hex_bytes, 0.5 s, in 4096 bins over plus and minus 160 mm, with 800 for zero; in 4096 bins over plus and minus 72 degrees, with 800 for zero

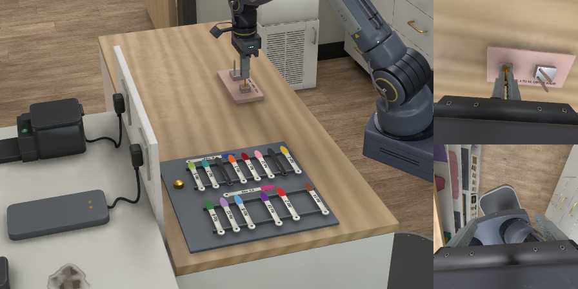R 534 719 1987, 0 100 -1, 86 0 51, 110. L 59 926 1882, 0 100 0, -27 0 96, 4. Base. Camera 1000, -1 53 85, 100 2 0

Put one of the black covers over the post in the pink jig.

8008008008008008000007FE7FE7B4800800800D69800800800
